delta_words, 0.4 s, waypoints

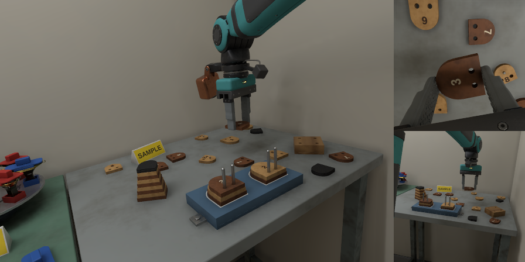R 96 167 622, 0 100 1, -71 1 -71, 55. Camera 263, -3 28 96, 99 11 0

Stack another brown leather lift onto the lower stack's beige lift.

R right 10 up 10 near 80 tipnear 1 ccw 43 close 11
